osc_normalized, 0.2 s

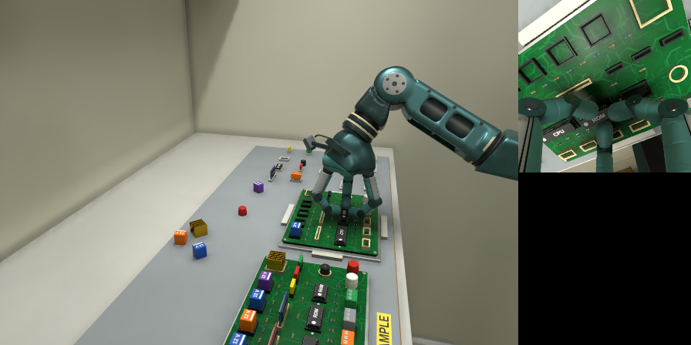R 407 -129 34, 0 0 -100, -96 -27 0, 15, tips 0 -17 137, 12 7 136, -14 8 137. Base. Camera 560 524 388, 1 -92 -38, -100 -1 0

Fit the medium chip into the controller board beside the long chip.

[-0.001, -0.002, -0.004, 0.000, 0.000, 0.000, 1.00, 0.000, 0.000, 0.000, 0.000, 0.000, 0.000, 0.000, 0.000, 0.000, 0.000, 0.000, 0.000]
